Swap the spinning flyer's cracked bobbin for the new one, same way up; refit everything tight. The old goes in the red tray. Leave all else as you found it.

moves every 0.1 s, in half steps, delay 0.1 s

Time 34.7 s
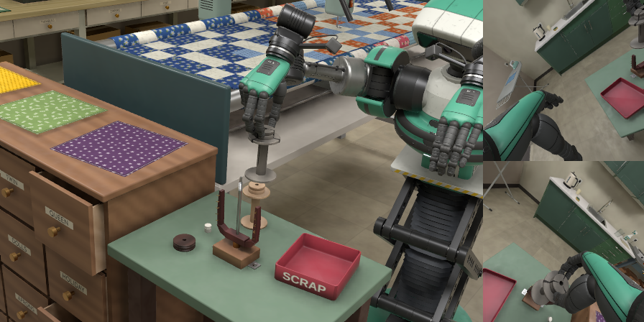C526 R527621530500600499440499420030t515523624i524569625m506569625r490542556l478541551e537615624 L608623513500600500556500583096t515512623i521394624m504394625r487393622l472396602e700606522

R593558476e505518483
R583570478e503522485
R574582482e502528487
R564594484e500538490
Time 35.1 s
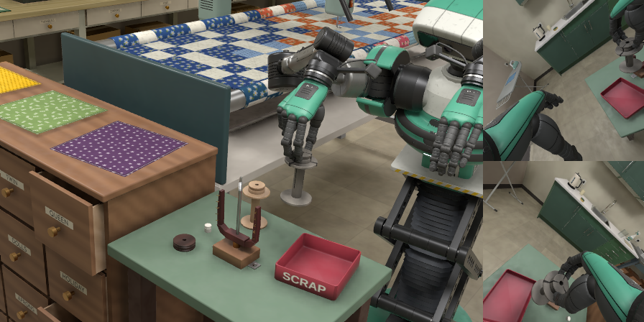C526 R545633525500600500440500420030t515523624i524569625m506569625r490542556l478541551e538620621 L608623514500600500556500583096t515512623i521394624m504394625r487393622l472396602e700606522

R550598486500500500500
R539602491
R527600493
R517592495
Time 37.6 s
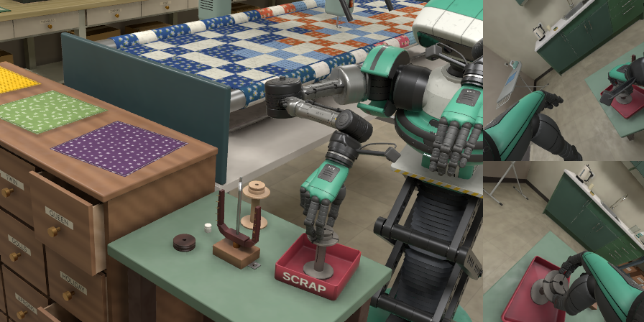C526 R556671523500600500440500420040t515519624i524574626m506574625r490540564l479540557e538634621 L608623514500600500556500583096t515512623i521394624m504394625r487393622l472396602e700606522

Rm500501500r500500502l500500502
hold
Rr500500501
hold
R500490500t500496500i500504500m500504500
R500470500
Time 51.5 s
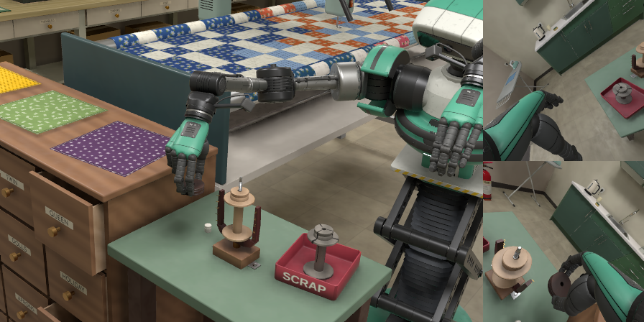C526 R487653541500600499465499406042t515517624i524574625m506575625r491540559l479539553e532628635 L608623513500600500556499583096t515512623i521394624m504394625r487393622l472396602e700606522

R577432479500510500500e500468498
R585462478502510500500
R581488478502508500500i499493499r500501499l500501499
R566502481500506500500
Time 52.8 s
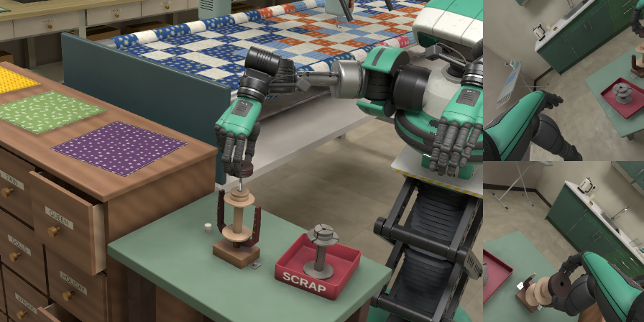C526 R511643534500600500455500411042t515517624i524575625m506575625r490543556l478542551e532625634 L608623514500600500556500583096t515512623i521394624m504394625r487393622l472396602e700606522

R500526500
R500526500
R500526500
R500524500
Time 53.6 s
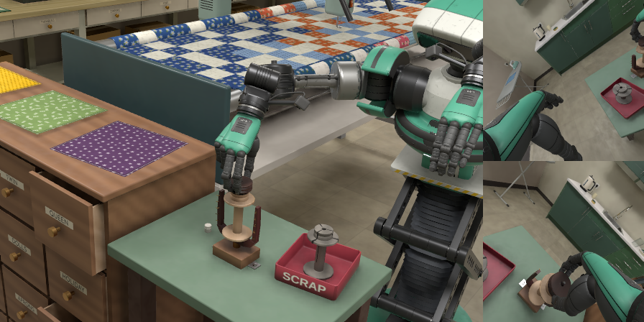C526 R511652534499600500455500410042t515517624i524575625m506575625r490543556l478542551e532629636 L608623513500600500556500583096t515512623i521394624m504394625r487393622l472396602e700606522

hold
hold
R498502500500516500500
R498500500500532500500
R498500500500542500500
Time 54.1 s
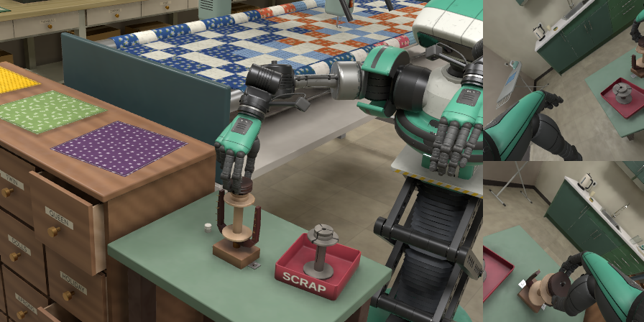C526 R511652534500600500447500415042t516517624i524574625m506575625r490543556l478542551e532629636 L608623514500600500556500583096t515512623i521394624m504394625r487393622l472396602e700606522

R500500502500544500500
R500500502500542500500
R498500500500540500500t500511498i499495499m500495498e505488485
R498500498500526500500t500504500i500498500m500498500
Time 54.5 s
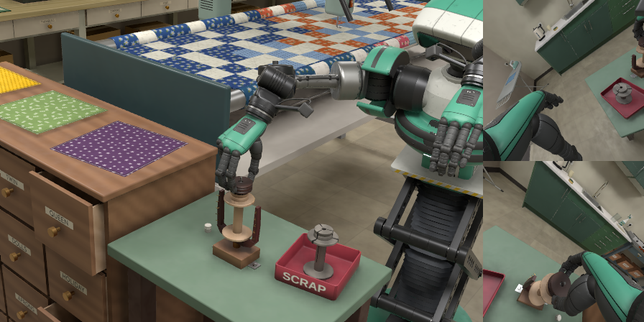C526 R511652534500600500425500434042t515517624i523574625m506575625r490543556l478542551e533628633 L608623513500600500556500583096t515512623i521394624m504394625r487393622l472396602e700606522

R497498494t500499500i500501500m500501500
R499500472500496500500t500499500i500502500m500502500
R500500445500488500500t500499500i500503500m500503500
R484500436500484500500t501501500i500503500m500503500
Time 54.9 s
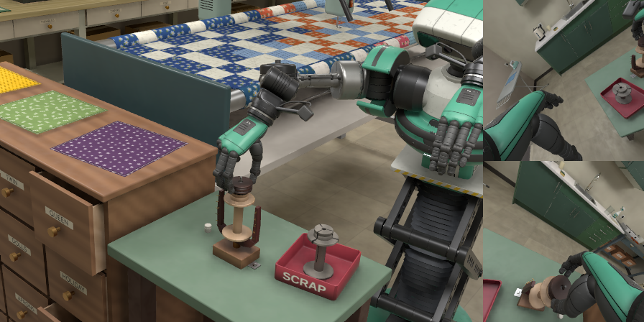C526 R511652529500600500424500435053t515508624i523576625m506576625r490543556l478542551e535627627 L608623514500600500556500583096t515512623i521394624m504394625r487393622l472396602e700606522

R461500444500482502500t501502500i500506500m500507500r500499501l500499501
R442502474500484502500t498503500i500506500r500499502l500500503
R438502506500484500500t494504500i500505500m500505500r500498506l500499504
R453502540498484500500t490503500r500499504l501497504
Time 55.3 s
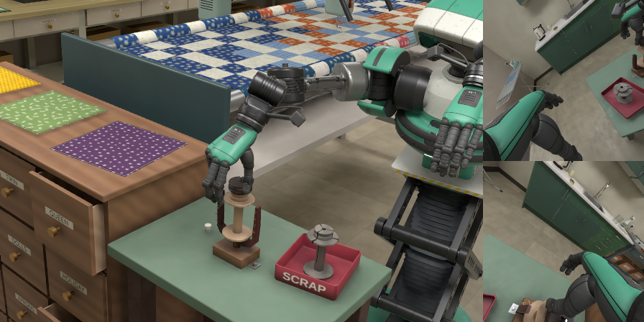C526 R504652521500600501431501428054t526513624i524582625m507583625r490542558l478541554e538626620 L609623513500600500556500583096t515512623i521394624m504394625r487393622l472396602e700606522

R473502560498482502500r500497504l501498505
R512502561500482502500t488490500r500498503
R543502545500482500500t493486500r500499503
R563500512500482500500t497489499r500500502l500500502e490504534
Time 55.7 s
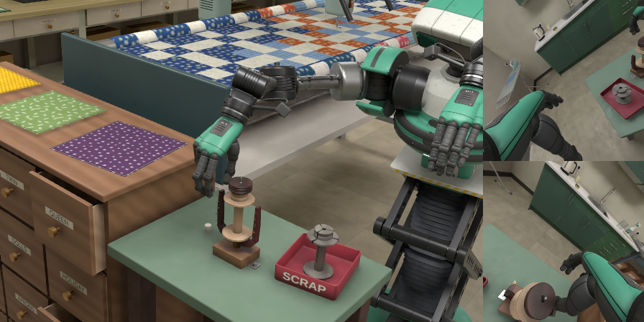C526 R503652532499600500439500421055t509513624i524583625m507583625r490539563l479539558e533628632 L608623514500600500556500583096t515512623i521394624m504394625r487393622l472396602e700606522

R564500486500484500500t501491499e499498504
R547498458500484500500t504495500r500501502e509494472
R524500443500484498500t507499501
R493498440500484498500t507503501
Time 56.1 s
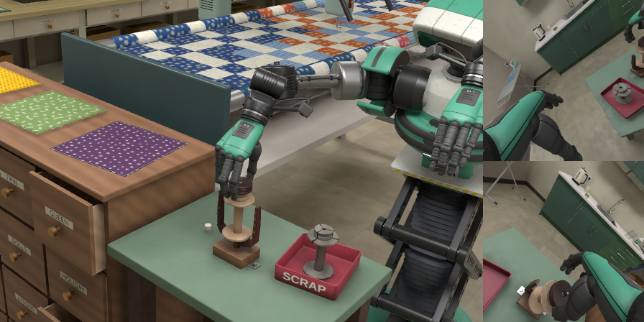C526 R513652526500600500449500414068t512500624i524583625m507583625r490540565l478539560e534628628 L608623514500600500556500583096t515512623i521394624m504394625r487393622l472396602e700606522

R464500452500484500500t503508500
R445502480500484500500t499510500
R439502510498484500500t493511500
R449504542498484502500t490506500
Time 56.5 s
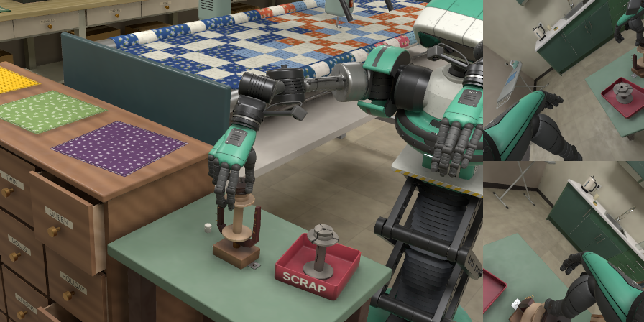C526 R506652519500600500458500409053t525515624i524583625m507583625r490540566l478539560e538627620 L609623513500600500556500583096t515512623i521394624m504394625r487393622l472396602e700606522

R471504562500484502500t488498501
R510504563500484500500t490490501
R542504549500484500500t495485501
R563502519500484500500t500486500
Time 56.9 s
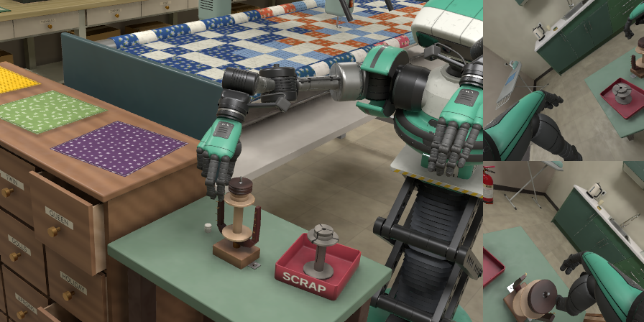C526 R505652531500600500468500405054t507514624i524583625m507583625r490540566l478539560e533629631 L608623514500600500556500583096t515512623i521394624m504394625r487393622l472396602e700606522

R565502488500484500500t505490500e499500504
R549500460500484500500t507494501
R524500443500484500500t508501501
R493500440500484498500t506505501
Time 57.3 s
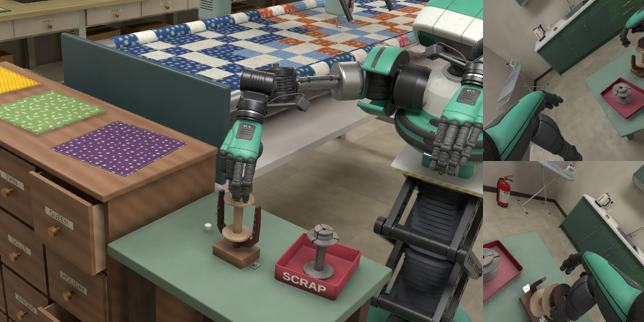C526 R516653525499600500479500402070t515498624i524583625m507583625r490540566l478539560e535629628 L608623514500600500556500583096t515512623i521394624m504394625r487393622l472396602e700606522

R464502452500486500500t502510501
R444502482500486500500t496512500
R439504514500484500500t492510500
R449506544500484500500t487503500
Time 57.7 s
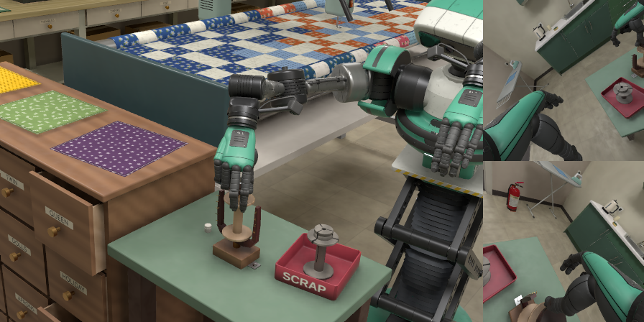C526 R509652519500600500488500401050t524518624i524583625m507583625r490540566l478539560e539627618 L609623513500600500556500583096t515512623i521394624m504394625r487393622l472396602e700606522

R473506562500484502500t488494500
R508506566500484502500t491486501
R540504551500482500500t499482501
R563502521500484498500t504485501
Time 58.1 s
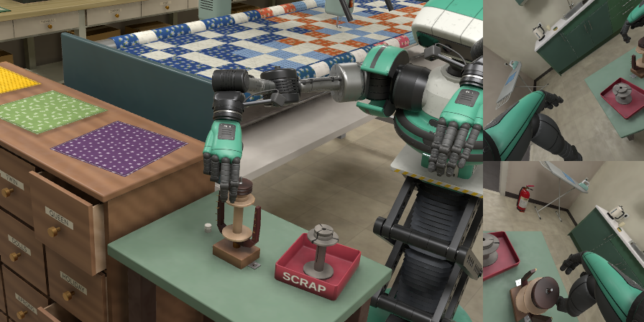C526 R508653530499600500499500400056t506512624i524583625m507583625r490540566l478539560e534630629 L608623514500600500556500583096t515512623i521394624m504394625r487393622l472396602e700606522

R564500494500486500500t507492500e496504511
R542500486500490500500t508497500
Rt508502501
Rt505504501
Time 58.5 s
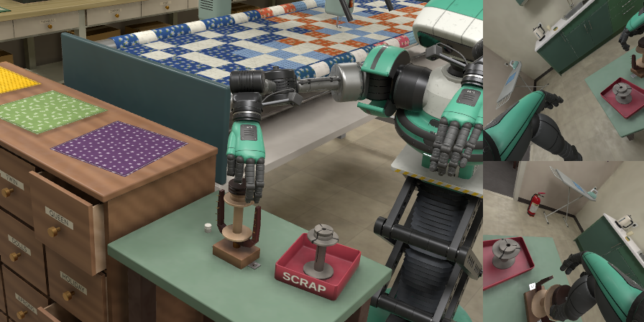C526 R517653529499600500507500400066t514502624i524583625m507583625r490540566l478539560e534631630 L608623513500600500556500583096t515512623i521394624m504394625r487393622l472396602e700606522

R500498500t504506501
Rt502507500
R504500491t501503500i500504500m500504500
R510502476t500503500
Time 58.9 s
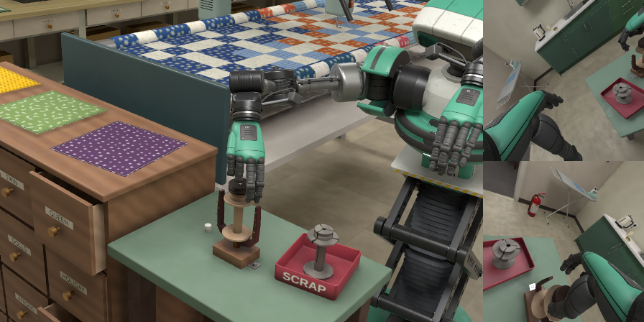C526 R517653529500600500507500400065t517504624i524584625m507584625r490540566l478539560e534631629 L608623514500600500556500583096t515512623i521394624m504394625r487393622l472396602e700606522

R509502464t500504500m500503500
R502500457
R501500463t498507500
R509500474t495508500
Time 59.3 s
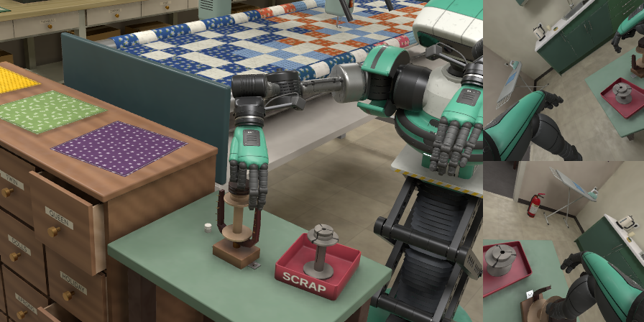C526 R519653522500600501506501400069t521502624i524587625m507587625r490540566l478539560e537630622 L608623514500600500556500583096t515512623i521394624m504394625r487393622l472396602e700606522

R516500499t493508501
R517500533t497501500
R503498558t499498500
R484498564t501497500
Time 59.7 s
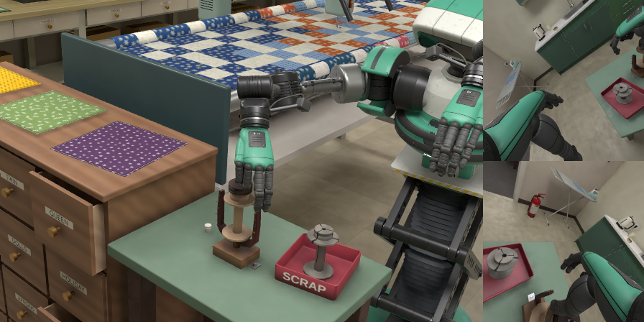C526 R521653526499600500506500400063t514509624i524587625m507587625r490540566l478539560e535631627 L608623513500600500556500583096t515512623i521394624m504394625r487393622l472396602e700606522

R463498554t501505500i500494500m500495500
R446500537t501505500
R451500520i500494500m500495500e498492509
R471500508t500504500i500495500m500495500
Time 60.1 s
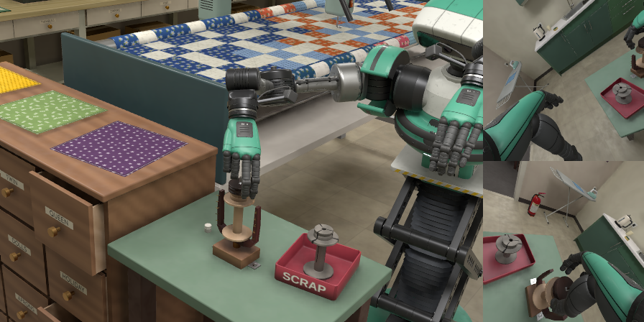C526 R512653534500600500507500400054t515512624i524581625m507582625r490540566l478539560e533632633 L608623514500600500556500583096t515512623i521394624m504394625r487393622l472396602e700606522

R493498503t500504500i500495500m500495500
Ri500495500m500495500
Rt500504500i500495500m500495500
Rt500504500i500501500m500499500
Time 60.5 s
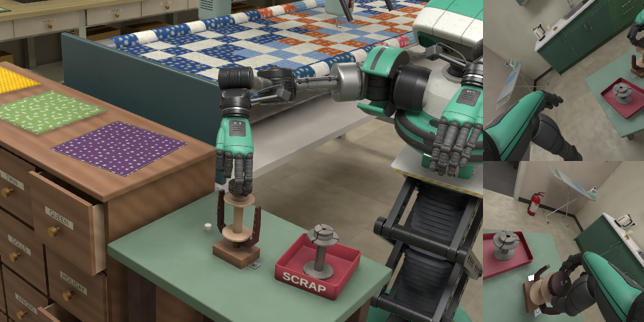C526 R511653534500600500507500400045t515517624i524576625m506577626r490540566l478539560e533631633 L608623513500600500556500583096t515512623i521394624m504394625r487393622l472396602e700606522

Rt500504500i500501500
Rt500509499i500495500m500495499
Rt502525494i499486498m499486496r500500497l501501498
Rt504539486i498478495m499477492
Rt504542484i498477494m499477492l501500497
Rt505543483i497476493m500476491r500500497l501500497
hold
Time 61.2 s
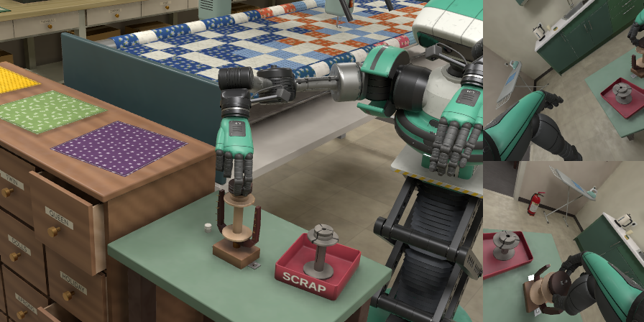C526 R511653534500600500507500400040t515520624i524575625m506575625r490540563l479539557e533631633 L608623514500600500556500583096t515512623i521394624m504394625r487393622l472396602e700606522

Rr500500497l500500498
R502498500500504500500r500500497l500500498
R502498500500518500500
R500498500500532500500m499477492r500501497l500501498
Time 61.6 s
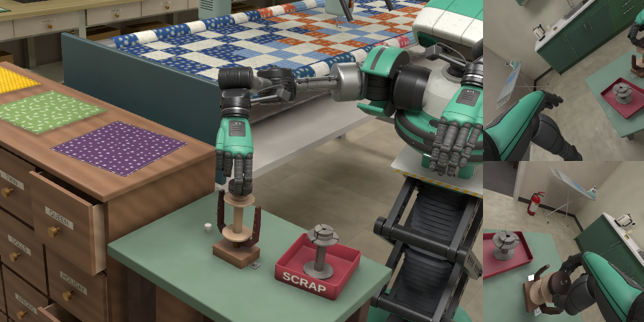C526 R511653534500600500505500400040t515520624i524575625m506575625r491540560l479540554e533631634 L608623514500600500556500583096t515512623i521394624m504394625r487393622l472396602e700606522

R500498500498540500500
R500498500498542500500
R498498500500542500500r499501499l500501498
R498498500500542500500
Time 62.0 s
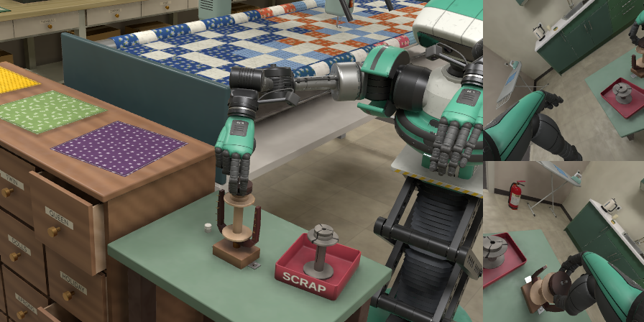C526 R512653534500600500478500402040t512520624i524574625m506575625r491541557l479541553e532631636 L608623514500600500556500583096t515512623i521394624m504394625r487393622l472396602e700606522

R498498500500544502500
R498498500498544502500t509543482r500501499
R496498501500544502500
R494498501500544500500t516543482m499476491r500501499e502488491
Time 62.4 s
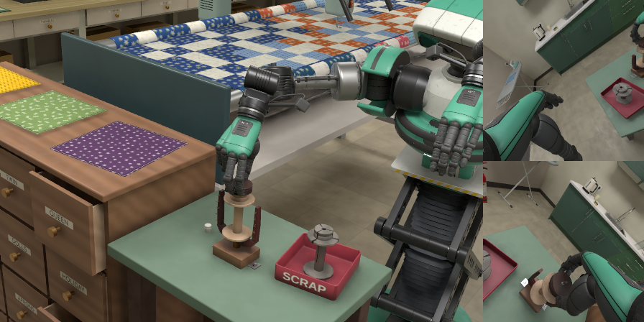C526 R512653534500600500452500412039t506520623i525573625m507576625r490542556l478541551e532630636 L609623513500600500556500583096t515512623i521394624m504394625r487393622l472396602e700606522

R494498503500544500500t520544482i496479494r500501499
R493496503500542500500
R493496505500530502500t527544482m497475491
Rt530544481
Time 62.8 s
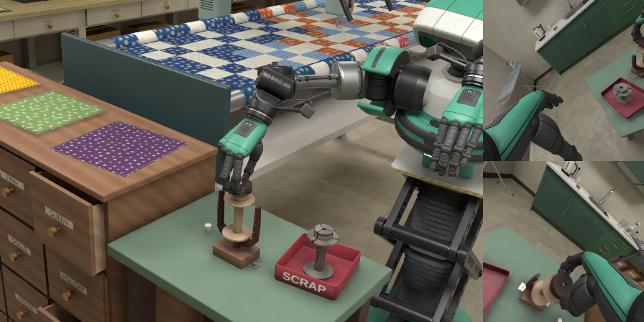C526 R513654533500600499432500427036t498521622i526570625m509575625r490543556l478541551e532629634 L608623513500600500556500583096t515512623i521394624m504394625r487393622l472396602e700606522

hold
R491496508502508500500
Rt528543483i494481494m498476491
Rt516521497i497491498m498488497
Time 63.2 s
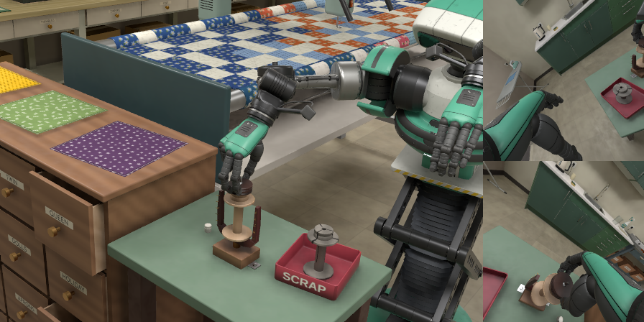C526 R513654533500600499432499427036t499522622i527570625m508575625r490543556l478541551e532629634 L608623513500600500556500583096t515512623i521394624m504394625r487393622l472396602e700606522

Rt500499500i500499500m500499500
Ri500501500m500501500
Rt500498500i499502500m500502500
R497498505t500499500i499502500m500502500
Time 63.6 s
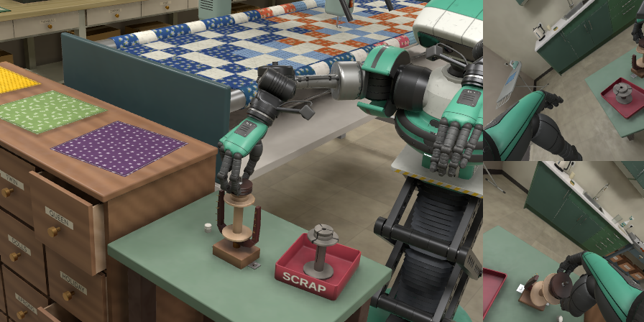C526 R512653534500600499430499429040t498520622i528572625m508577626r490543556l478541551e532629634 L608623513500600500556500583096t515512623i521394624m504394625r487393622l472396602e700606522

Rt500497500i499502500m500503500
Rt507491501i499508500m499508500r500499502l501498502
Rt512491502i497511500m499508500r500498506l500498505
Rt513494502i496511500m499505500r500499505l500499504
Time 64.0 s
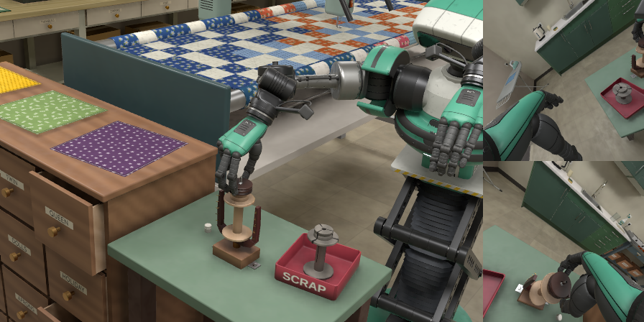C526 R511653534500600500429500430050t501515623i527578625m507582626r490542557l479540552e532629634 L608623513500600500556500583096t515512623i521394624m504394625r487393622l472396602e700606522

Rt509499501i497503500m499500500r500499503l500499503
Rt506501501i499497500m500497500r500498503l500500502
Rt503501500m500496500r500498504
Rt502501500l501500502
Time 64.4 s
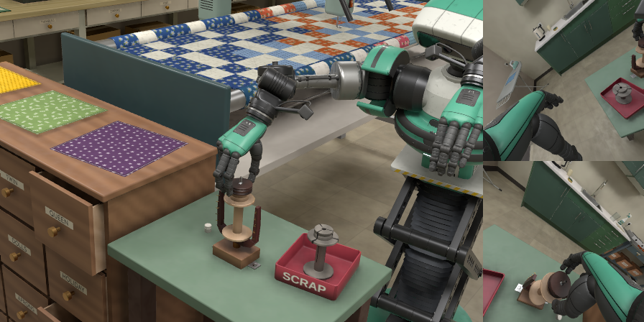C526 R511653534500600500429500430057t513511624i524583625m506583626r490540562l478539556e533629634 L608623514500600500556500583096t515512623i521394624m504394625r487393622l472396602e700606522

Rm500499500l501500502
Rr500501501
R500498500500498500500r500501501l500500502
R500498500500488500500r500501501
R500498500500478500500
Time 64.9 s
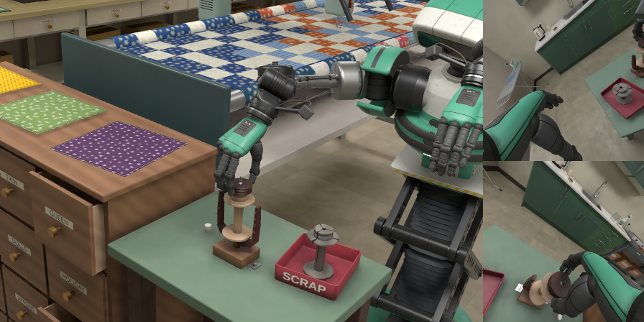C526 R511653534500600500429500429054t514512624i524581625m507582626r490540565l479539559e532629634 L608623513500600500556500583096t515512623i521394624m504394625r487393622l472396602e700606522

R500500502500472500500
R500500502500474500500
R500500502500482500500
hold
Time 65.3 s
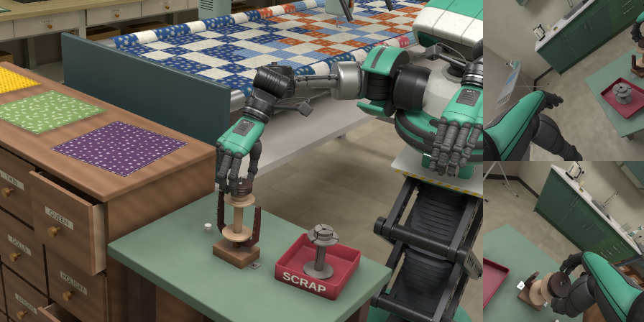C526 R512653534499600500443500418054t515512624i524581625m507582626r490540566l479539559e532630636 L608623514500600500556500583096t515512623i521394624m504394625r487393622l472396602e700606522

hold
Rm500499500
Rt500505500i500495500m500495500
hold
Ri500495500m500494500
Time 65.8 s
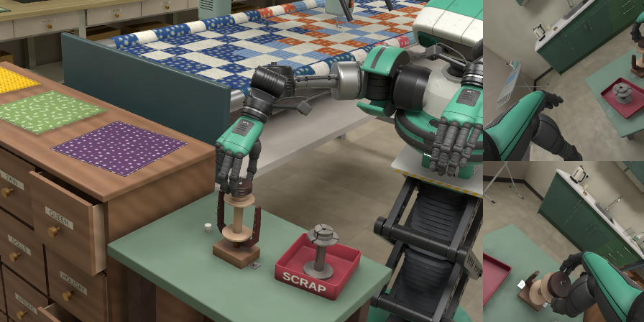C526 R512653534499600500444500417050t515514624i524579625m507579626r490540566l479539559e532630636 L608623513500600500556500583096t515512623i521394624m504394625r487393622l472396602e700606522

Rt500504500i500495500m500494500
Rt500499500i499500500m500494500
Rt501510499i499495500m500495499
Rt502527494i498487498m499488496r500500497l500500498
Rt504542486i498479495m499481492l501500497
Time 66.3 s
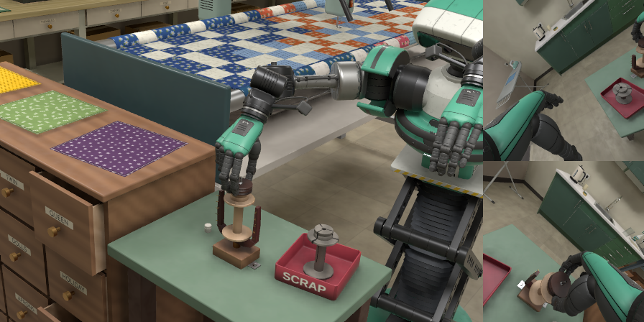C526 R511653534499600500444500417044t515516624i524576626m507575626r490540566l479539559e532630636 L608623513500600500556500583096t515512623i521394624m504394625r487393622l472396602e700606522

Rt504544484i498478494m499479492
Rt505545483i498476493m499477491r500500497l501501497
Rr500500497
Rm500477491l500500498
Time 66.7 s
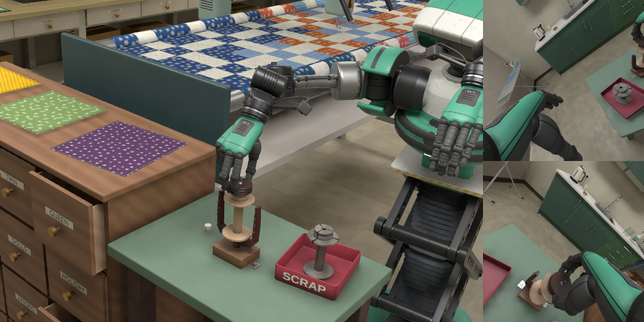C526 R512653534499600500444500417040t515519624i525575625m505574625r490540562l479540556e532630636 L608623513500600500556500583096t515512623i521394624m504394625r487393622l472396602e700606522

Rt504544482r500500497l500500498
R500500500500504500500
R500500500500518500500
R500498500500532500500r500501498l500501498
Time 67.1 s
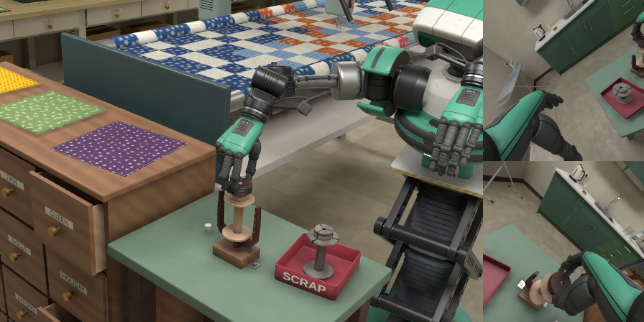C526 R512653534500600500440500420040t514519624i525574625m507574625r491540559l479540553e532630635 L608623514500600500556500583096t515512623i521394624m504394625r487393622l472396602e700606522

R500498500500538500500
R498498502500540500500
R498498502500542500500t511544483m498476491r499501499l500501499 L500498502
R497498505500544502500t515544482i495479494e508490476
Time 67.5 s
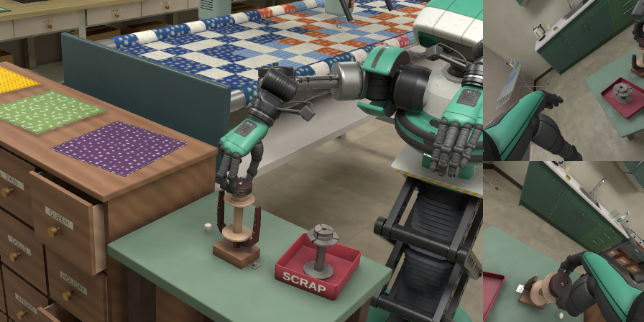C526 R512653533500600500422500438039t505520623i527572625m508575625r490541557l478541552e533629632 L608623513500600500556499583096t515512623i521394624m504394625r487393622l472396602e700606522

R497498505500544502500t519544483m497474490r499501499
R495498507500544500500
R496496509502546500500t526544483r500502499
R494496511502544500500t530544482m496473489
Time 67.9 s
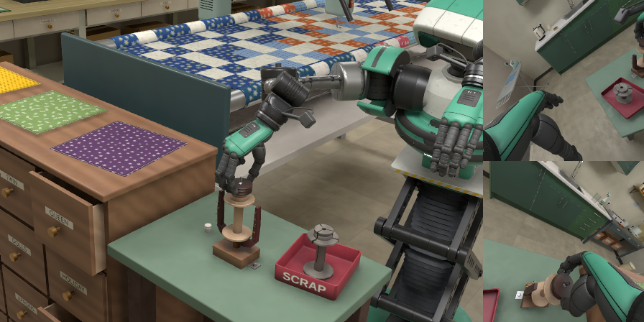C526 R512654532500600499409499459035t497522622i527569625m510576625r490542556l478542551e535628627 L608623513500600500556499583096t515512623i521394624m504394625r487393622l472396602e700606522

R494496513502532500500
R494496513502520500500
Ri494481494m495471489
hold
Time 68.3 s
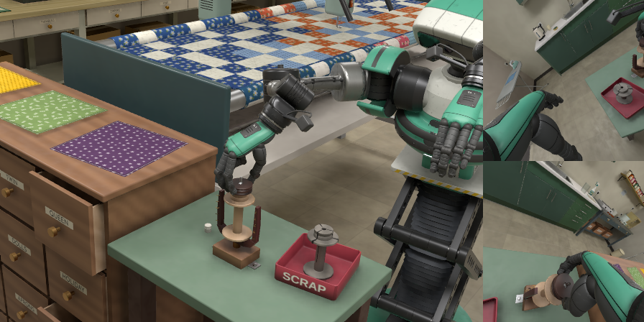C526 R512654532499600499405499468035t496522621i526569625m510576625r490543556l478542551e536628624 L608623513500600500556499583096t515512623i521394624m504394625r487393622l472396602e700606522

Rt530543484m495472489
Rt517521497i497491498m497486496
Rt500500499i501500500m499500500
Rt500499500i501501500m499501500
Rt500498500i501501500m499501500
